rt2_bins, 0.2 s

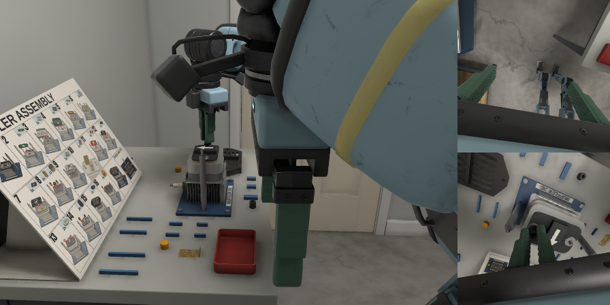R 510 -286 147, 0 0 -100, -55 84 0, 12. L 411 287 282, 0 0 -100, 0 -100 0, 110. Base. Camera 452 575 471, 1 -92 -39, -100 -1 0

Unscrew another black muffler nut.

0 128 128 128 128 128 135 192 128 128 128 128 128 128 0 128 128 128
